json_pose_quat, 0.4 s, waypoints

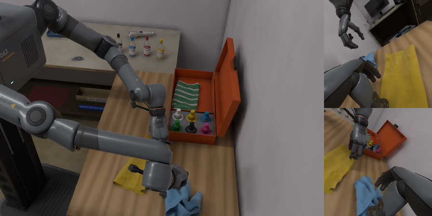R 736 -165 139, 0 1 -100, 34 94 1, 51, tips 17 13 124, 27 80 125, 6 80 125, -13 40 67. L 619 45 64, 3 -4 -100, -49 87 -5, 54, tips 17 -12 123, 27 -82 125, 6 -82 125, -13 -40 66. Base. Camera 850 -742 1027, -20 71 -67, 95 30 4
{"right": {"position": [0.736, -0.165, 0.139], "rotation": [0.002, -0.172, -0.985, -0.004], "gripper": 0.051, "thumb": [0.017, 0.013, 0.124], "index": [0.027, 0.080, 0.125], "middle": [0.006, 0.080, 0.125], "ring": [-0.013, 0.040, 0.067]}, "left": {"position": [0.619, 0.045, 0.064], "rotation": [0.011, -0.256, 0.966, -0.025], "gripper": 0.054, "thumb": [0.017, -0.012, 0.123], "index": [0.027, -0.082, 0.125], "middle": [0.006, -0.082, 0.125], "ring": [-0.013, -0.040, 0.066]}, "base": [0.000, 0.000, 0.000]}

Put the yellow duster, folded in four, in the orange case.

{"right": {"index": [0.026, 0.080, 0.125], "middle": [0.006, 0.081, 0.124], "ring": [-0.013, 0.041, 0.066]}, "left": {"position": [0.597, 0.010, 0.045], "rotation": [0.004, -0.027, 1.000, -0.012], "gripper": 0.053, "thumb": [0.017, -0.011, 0.123], "index": [0.026, -0.082, 0.125], "ring": [-0.013, -0.039, 0.067]}}
